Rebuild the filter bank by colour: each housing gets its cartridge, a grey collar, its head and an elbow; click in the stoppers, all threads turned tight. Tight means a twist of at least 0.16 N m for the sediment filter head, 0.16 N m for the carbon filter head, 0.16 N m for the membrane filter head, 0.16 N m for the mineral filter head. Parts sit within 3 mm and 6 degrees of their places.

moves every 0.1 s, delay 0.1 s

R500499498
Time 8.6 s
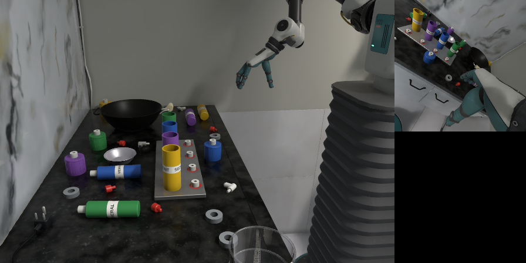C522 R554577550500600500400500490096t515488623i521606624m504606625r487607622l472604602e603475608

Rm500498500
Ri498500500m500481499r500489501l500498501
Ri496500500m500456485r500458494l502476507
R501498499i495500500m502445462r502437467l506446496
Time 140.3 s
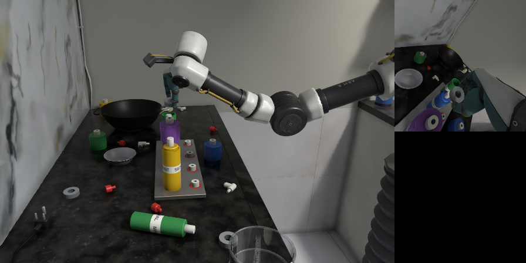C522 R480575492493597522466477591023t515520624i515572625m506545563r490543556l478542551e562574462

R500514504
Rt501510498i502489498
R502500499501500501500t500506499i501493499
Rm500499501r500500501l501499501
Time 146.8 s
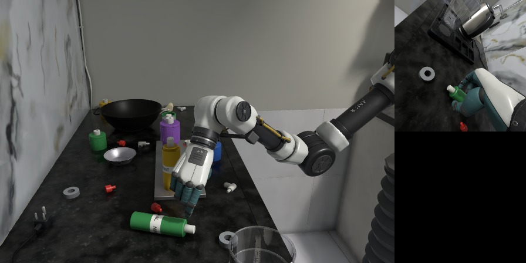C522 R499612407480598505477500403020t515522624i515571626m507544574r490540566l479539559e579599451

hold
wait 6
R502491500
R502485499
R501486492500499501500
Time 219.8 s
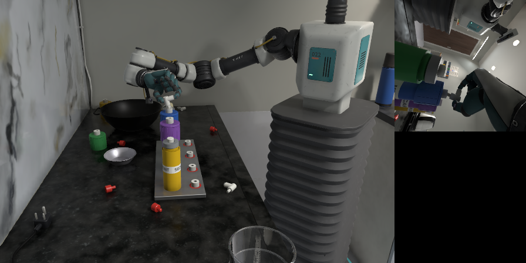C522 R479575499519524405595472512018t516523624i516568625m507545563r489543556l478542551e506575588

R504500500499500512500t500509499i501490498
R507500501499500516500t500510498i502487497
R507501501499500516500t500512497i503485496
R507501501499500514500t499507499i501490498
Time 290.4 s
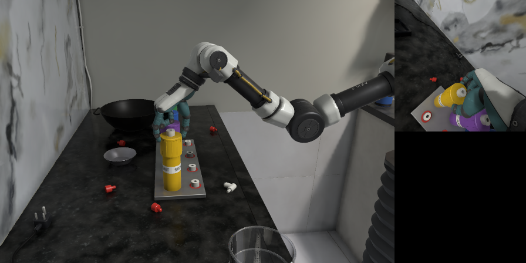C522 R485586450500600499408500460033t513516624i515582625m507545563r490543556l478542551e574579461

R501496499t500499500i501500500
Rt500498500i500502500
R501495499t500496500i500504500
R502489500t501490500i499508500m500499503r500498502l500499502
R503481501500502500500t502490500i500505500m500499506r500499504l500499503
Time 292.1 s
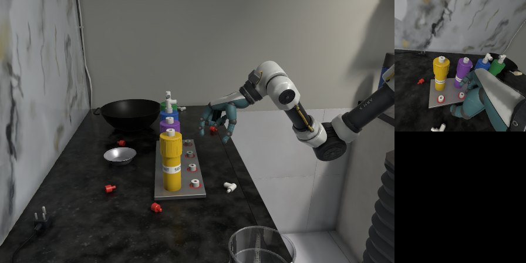C522 R515593463470589465411488544034t515512624i515581626m507543574r491540565l479539559e607608491

R538547495482505502500t500499500i500502500m500500501r500500501l500500501
R531545495485503501500
R520537496490502500500t500497500
R510527497495501500500
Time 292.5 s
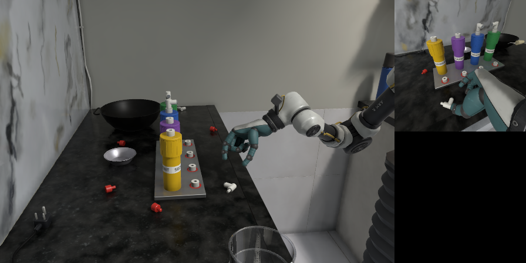C522 R530612462464577447415497553031t515515624i515579626m506543574r490540566l479539560e634610507

R503517498498500500500
hold
hold
hold
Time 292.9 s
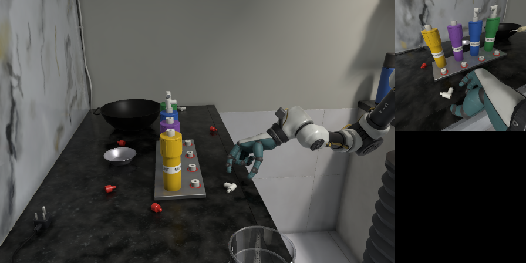C522 R532619461463574444416500554033t515513624i515580626m506543574r490540566l479539560e641611507

R500499499
hold
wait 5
R496502496500499500500t500504500i500498500l500500499
R491505492t500510499i500492499m500500498r500500498l500500498
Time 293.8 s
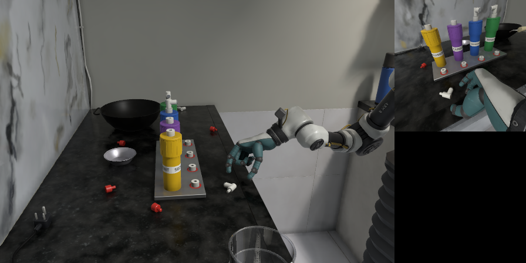C522 R532620461464574444416500554033t515513624i515580626m506543574r490540566l479539560e641611507

R486509488500498499500t500504500i500497500m500501500r499500500l501500500
R485511486t501509499i501491499m500500498r500500498l501500498
R487512488500498500500t500502500i500496500m500500501r500500501l500500501
R492510490t500502500i499496500
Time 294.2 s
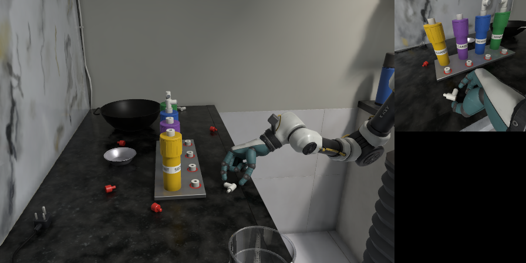C522 R527624457466574443415501552020t515522624i516572625m506544573r490540565l479539558e637616497

R497505494t499501501i499497501
Rt500503500i500496500
Rt500501500i500498500
Rt500508498i501491497m500500498r500500498l501500498
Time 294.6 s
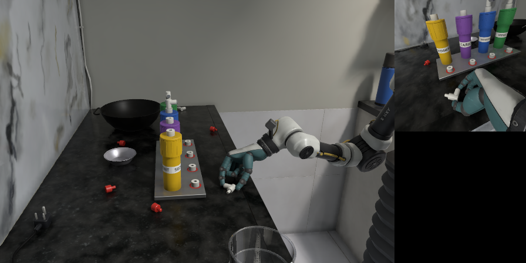C522 R526626455466574442414500551018t515523624i515571626m506543574r490540566l478539560e637618492

Rt501515496i502484495m500500497r500500497
Rt501517495i502483495m500500497r500500497l501500497
Rt501518496i502484496m500500497r500500497
R500495500m500500497r500500497l501500497
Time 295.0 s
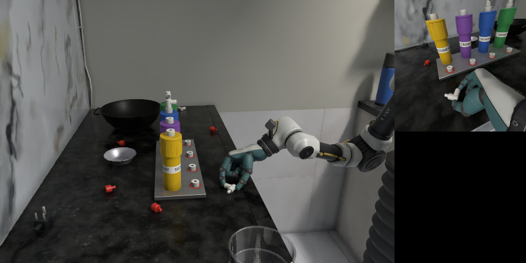C522 R526626455466574442414500551016t516524624i515568625m506543571r490540563l479539557e637618492

R500486500t500516496i502485496m500500497r500500497
R498473499503499501500t500513497i502487497m500500497r500500497l500500498
R495460498506497502500t500507499i501492499m500500497r500501497l500500498
R488453496511493504500i501493499m500500497l500500498
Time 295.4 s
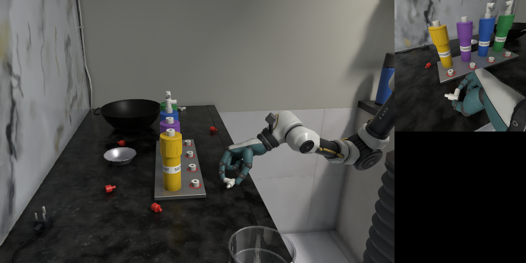C522 R525620455466575444414498550016t515525624i516569625m507543567r490540559l479539554e634618493

R482453495517489507500m500500497r500501498l500501498
R477458495522487508500m500501498
R476461494524486509500
R477463494524486508500m500501499r499501499l500501499
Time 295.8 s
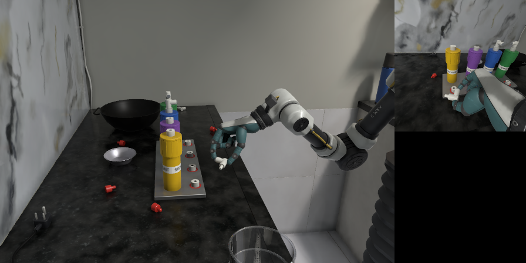C522 R517603454466584458408480535017t515524624i516569625m507544564r491541557l479540552e621616488

R478466494524487508500t501510498i500491498
R478468494524487508500t502512497i501489497r499501499l500501499
R478469494524487508500t502513497i502487497r500502499
R479469494525487508500t502515496i502486496
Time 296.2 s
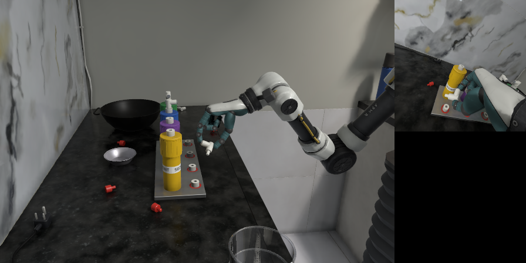C522 R508590452462590480408462507017t515524624i515569625m507545563r490542556l478541551e606612477

R480471494525488508500t501517496i502484496
R480472494525488508500t501518495i502483495
R481473494525488507500
R481475494525488507500
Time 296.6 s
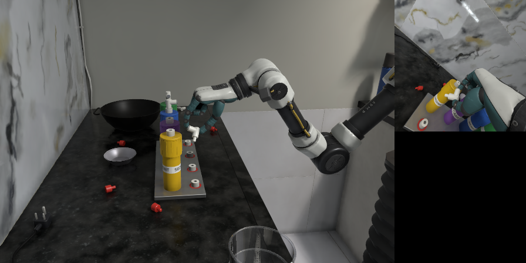C522 R499579451453588503413455478017t515525624i515569625m507545563r490543556l478541551e596606466

R482476493525488507500
R482477493525488507500
R483479493525488507500
R484485493525489507500
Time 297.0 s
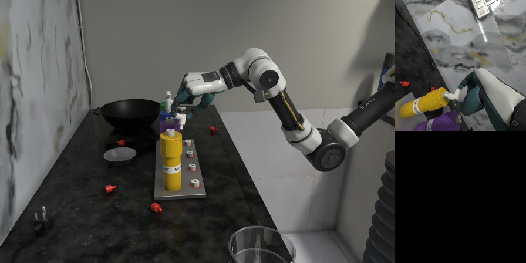C522 R491570449443579523424460449017t515525624i515569625m507545563r490543556l478541551e589600458

R486493494523490507500
R489502495517492505500
R495511497509496503500t502515496i502485496
R499512499504498502500t501510498i501491498
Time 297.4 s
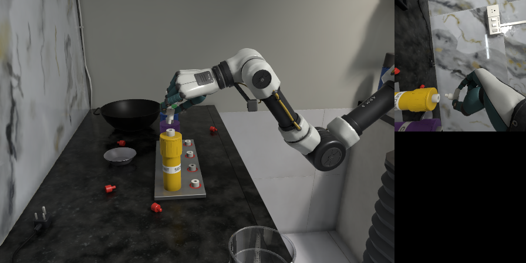C522 R484568448434566536434471431017t515525624i515569625m507545563r490543556l478541551e587597453

R501507499t501507499i501493499
hold
hold
R502498499
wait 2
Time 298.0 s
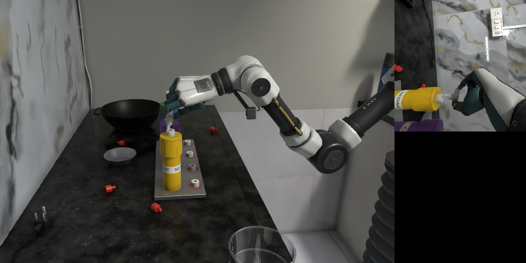C522 R484571448432564536435471430018t516524624i516569626m507545563r490543556l478541551e588599454

hold
hold
R501498500
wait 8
R504497501497500497500
R507497502495499495500
R506498501
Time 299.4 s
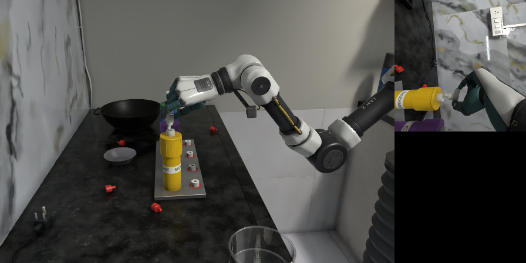C522 R485571448434567535434471430018t516524624i516569626m507545563r490543556l478541551e588599454

R504501500498499499500
R502502499
R502501499
R502501500
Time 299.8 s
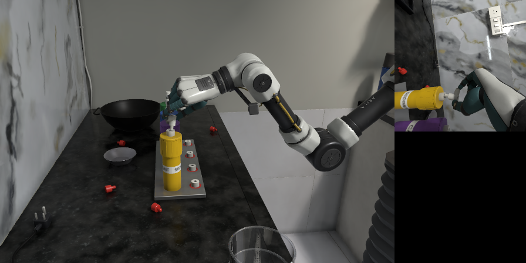C522 R486572448435569532435471430018t516524624i516569626m507545563r490543556l478541551e588599456

R503500501
R504500502
R504501502501500499500t501509498i501490498
R501501500505500495500t500510497i501488497
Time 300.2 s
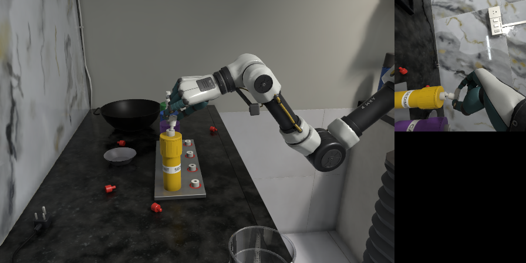C522 R486572449435569532435470430017t516525624i515570626m507545563r490543556l478541551e588599457

R498501498509500491500t500511497i502485496
R496502495511500489500t500512497i503482496
R496502493512500489500t501514496i503481495
R496503493511500489500t502515496i503481495
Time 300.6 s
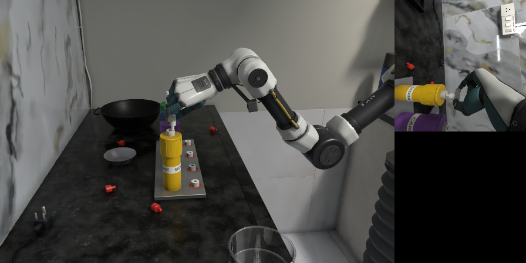C522 R485573448442571540433485428016t514526624i515570625m507545563r490543556l478541551e585595453

R497504494509500491500t504515496
R500503499506500494500t504516496
R503503502
R504503503
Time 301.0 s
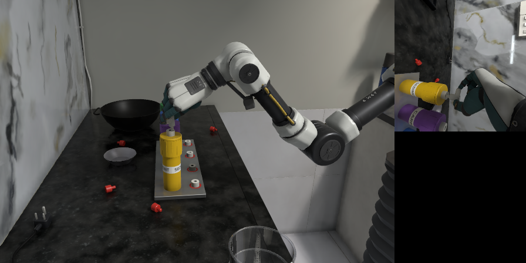C522 R485573447449572547432500427016t513526624i515570625m507545563r490543556l478541551e582589447

hold
hold
hold
R502497501499500501500t506515496
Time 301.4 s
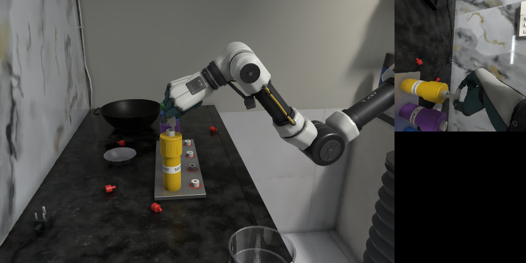C522 R485574447449572548432500427016t513526623i515570625m507545563r490543556l478541551e582590447

R502492500497500502500
R503490501493500506500
R503490501490500509500t502514497i502485496
R504492502489500511500t499508498i501491498
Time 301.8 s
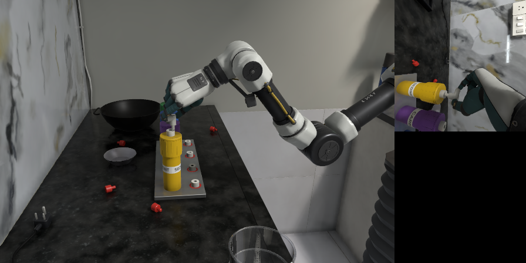C522 R485572448445572543432492427017t518525624i515569625m507545563r490543556l478541551e582591449

R504492502489500511500t499506499i501493499
R503494501491500509500
R502495501494500506500
R501497500497500503500
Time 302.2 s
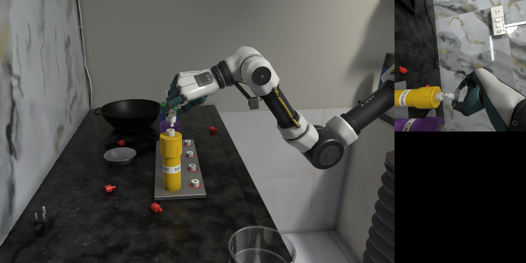C522 R486569448436570533434473430018t516524624i515569626m507545563r490543556l478541551e586596455

hold
hold
hold
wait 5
R499503499504502504500
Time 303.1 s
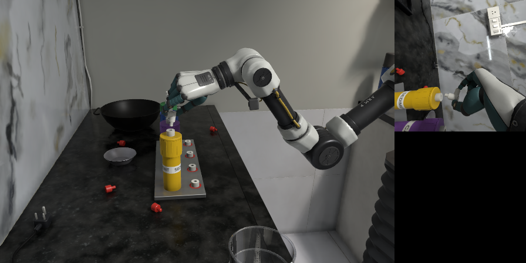C522 R486569448435569532435471430018t516524624i515569626m507545563r490543556l478541551e586597456

R498508499508503507500
R498510498507503506500t499509498i501492498
R500505499t499508498i501493498
R501502499
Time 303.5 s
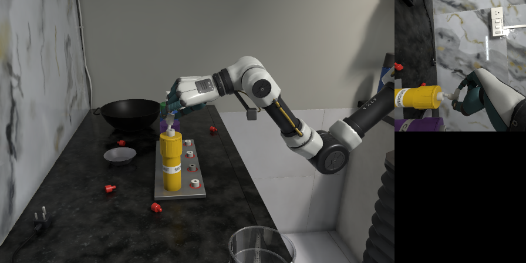C522 R485572448432562538434472430018t516524624i515569626m507545563r490543556l478541551e589600453

R502501500
R502501501
R503501501
R504501502t501508499i501489498
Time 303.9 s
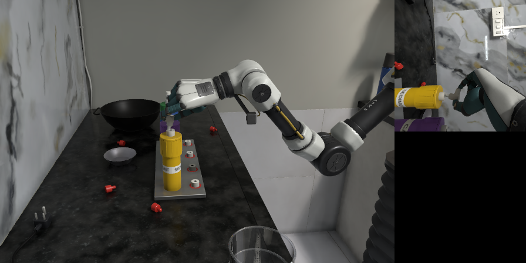C522 R485573448432562539434471430017t515525624i515570625m507545563r490543556l478541551e590601453

R504502502501500499500t502509498i502487497
R502502501504500496500t501511498i502485497
R499502498508500492500t501512497i503483496
R496503495511500488500t500514496i503481495
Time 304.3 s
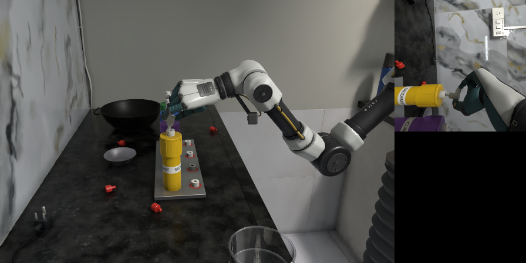C522 R485573449432562540434473430016t516526624i514571625m507545563r490543556l478541551e590601454

R495504494512500487500t501515496i503480495
R495505494511500489500
R497506496509500491500
R501505500506500494500
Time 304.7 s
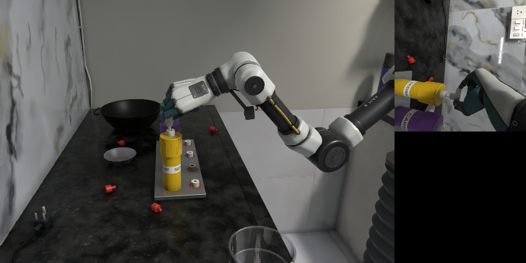C522 R484574447441564549432493427016t513527623i514571625m507545563r490543556l478541551e585594447

R504505503t506514497
hold
hold
hold
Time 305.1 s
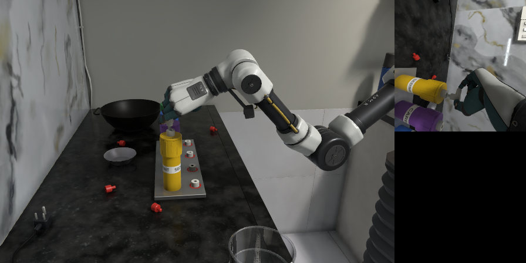C522 R484574447443563552432500427016t513527623i514571625m507545563r490543556l478541551e585593446

R502498501499501500500
R502493500498501502500
R502491501494500506500
R503490501491500509500
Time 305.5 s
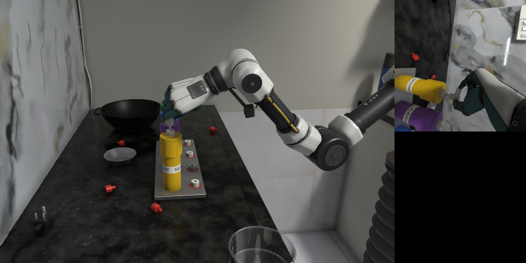C522 R484573448443564552431498427016t515525624i514569625m507545563r490543556l478541551e585593446

R504491502489500511500t500512497i502489497
R504492501489499510500t499507499i501494499
R503495501491499508500
R502496500493500506500
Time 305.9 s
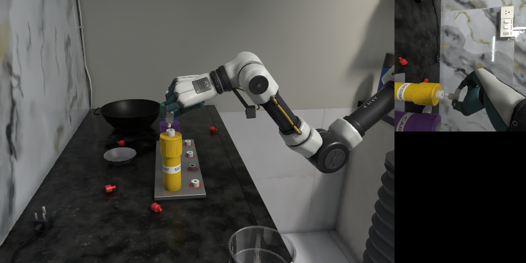C522 R484571448435563543433479429017t516524624i515569625m507545563r490543556l478541551e587597451

hold
hold
hold
hold
hold
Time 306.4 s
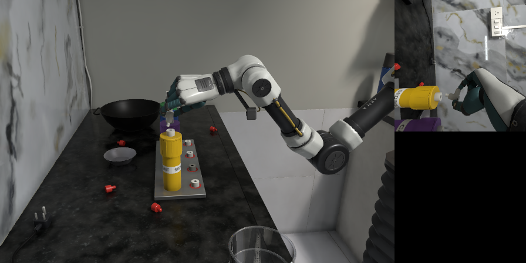C522 R484570448432562539434472430018t515524624i515569625m507545563r490543556l478541551e589599453

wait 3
R503500500497499499500
R505503500495498498500
R504504500496498498500
R503504500
R501503499
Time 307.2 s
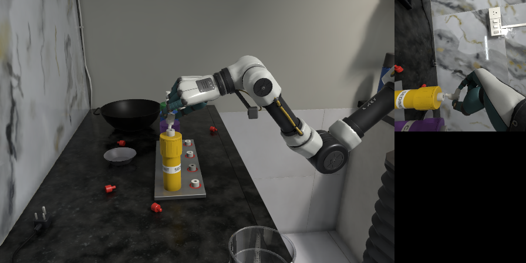C522 R485572448432565535435470430018t515524624i515569625m507545563r490543556l478541551e589600455

R502502499
R502500500
R503500501
R504501503
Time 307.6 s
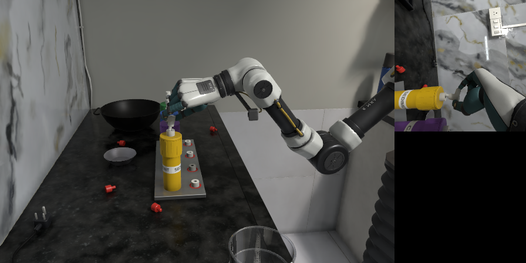C522 R485573448432565534435470430018t515524624i515570625m507545563r490543556l478541551e590601456

R504500502501500499500
R502499499504500496500
R499499496508500492500t500507498i502490498
R496500494511500490500t499509497i502488497
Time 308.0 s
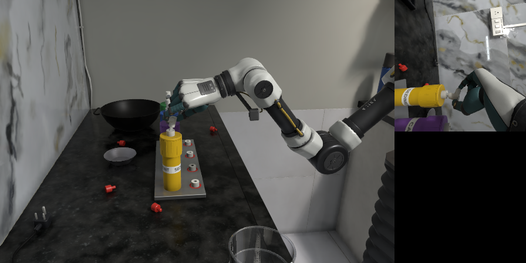C522 R486574449434566536435472430017t516525624i514570626m507545563r490543556l478541551e590600456

R496500494512500489500t499507498i502490498
R496501494511500490500t500509498i502489497
R498501495509500491500t500506499i501492499
R501500498
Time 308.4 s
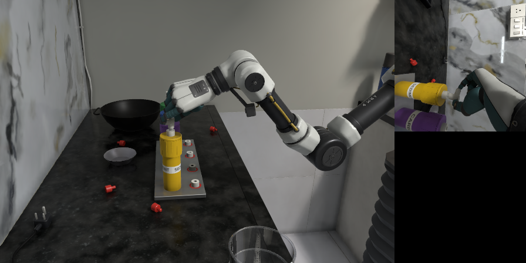C522 R484575447443568546432493427017t515525624i515569625m507545563r490543556l478541551e585594449

R504498502t500507499
R505498503i501492498
Rt500507498i502489497
Rt500508498i502485496
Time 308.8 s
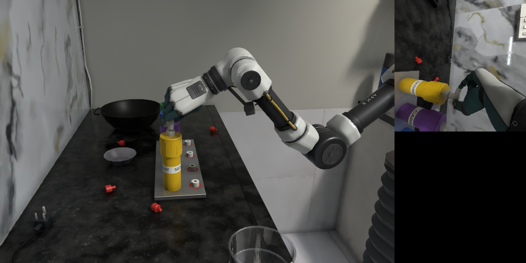C522 R485575447446569549432499426017t515526624i514571626m507545563r490543556l478541551e584592447

Rt501509498i503483496
Rt501511497i503481495
Rt500513497i503480495
Rt500514496i503479494
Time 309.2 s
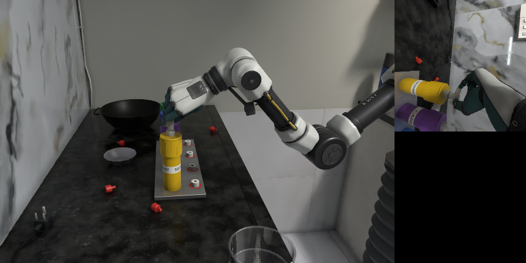C522 R485575447446569548432498426016t515527624i515571625m507545563r490543556l478541551e584592447

R501498500t500507498i501489498
R498498499t500499500i501500500
R497498498t500497500i500502500
Rt500496500i500504500
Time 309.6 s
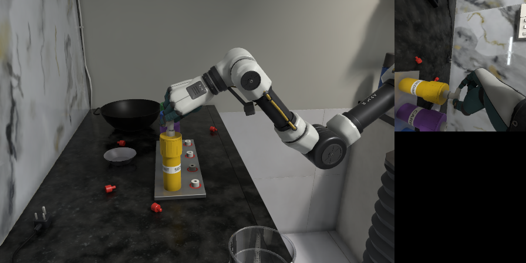C522 R484575447446569549432499426017t515526624i515572625m507545563r490543556l478541551e584592447

R500495498t500493500i500506500m500499503r500499502l500499501
R501490499t500493500i500503500m500500506r500496504l501498505
R503487500m500500506r500499505l500499504
R505488502m500500506r500499503l500499503
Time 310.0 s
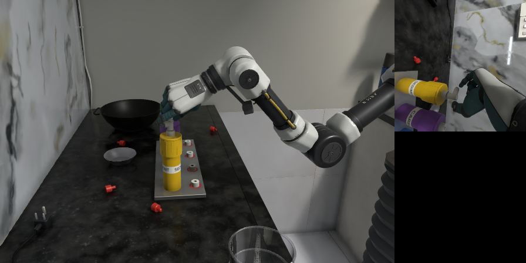C522 R484574447446569549432499427026t515519624i515577625m507544566r490542558l478540552e583591447

R509491507t500499501m500499505r500501504l501499504
R515494513m500499504l501499504
R518497516r500501503
R517499513r500500502
